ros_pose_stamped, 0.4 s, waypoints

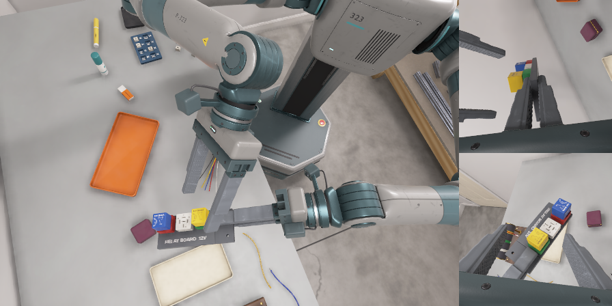R 741 -273 1212, 71 -2 -70, -55 -64 -54, 90. L 749 -228 1153, 39 -86 -32, 8 38 -92, 10. Camera 799 -249 1701, -33 -1 -95, -32 94 10
right_pose: {position: {x: 0.7406, y: -0.2735, z: 1.2115}, orientation: {x: -0.833, y: 0.397, z: -0.353, w: 0.156}}
right_gripper: {position: 0.0901}
left_pose: {position: {x: 0.7491, y: -0.2279, z: 1.1534}, orientation: {x: -0.081, y: 0.809, z: -0.552, w: 0.187}}
left_gripper: {position: 0.0096}

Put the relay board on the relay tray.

right_pose: {position: {x: 0.7556, y: -0.3055, z: 1.1921}, orientation: {x: -0.820, y: 0.495, z: -0.264, w: 0.114}}
left_pose: {position: {x: 0.7482, y: -0.2637, z: 1.1298}, orientation: {x: -0.065, y: 0.776, z: -0.546, w: 0.307}}
left_gripper: {position: 0.0001}
